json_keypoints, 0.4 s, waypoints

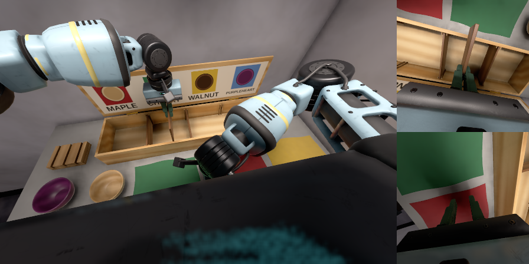R 289 -74 96, 21 0 -98, 98 0 21, 30. L 499 26 185, -4 1 -100, 0 100 1, 5. Base. Head -12 55. Camera 146 -14 552, 56 -11 -82, -20 -98 0
{"right": {"points": [264.6, -72.9, 213.4, 264.9, -73.5, 90.8, 313.5, -73.5, 101.0]}, "left": {"points": [503.6, 25.3, 305.1, 499.1, 38.7, 185.2, 499.1, 13.4, 185.1]}, "base": [0.0, 0.0, 0.000], "head": [-0.201, 0.967]}

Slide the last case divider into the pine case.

{"right": {"points": [264.4, -73.1, 213.6, 264.7, -73.6, 91.0, 313.4, -73.6, 101.2]}, "left": {"points": [503.3, -26.1, 304.7, 498.4, -15.9, 184.8, 498.4, -36.2, 184.8]}, "base": [0.0, -1.7, 0.000]}
